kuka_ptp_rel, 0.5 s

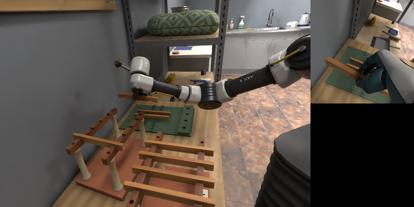R joints 32 46 82 -2 -110 109, 429 -654 227, 31 -22 -93, -59 -81 0, 8, tips 15 34 125, 21 58 125, 4 57 125, -13 55 122, -27 55 110. Torso joints 353. Base. Camera 559 104 583, -25 -84 -47, -94 33 -9

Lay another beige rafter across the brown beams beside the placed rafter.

PTP_REL {A1 15.26, A2 -17.13, A3 -9.23, A4 -20.88, A5 -2.07, A6 -5.20}
GRIP(0.0)
SET_thumb({thumb_x -1.3, thumb_y 0.1, thumb_z -0.8})
SET_little({little_x -0.1, little_y -1.3, little_z 0.0})
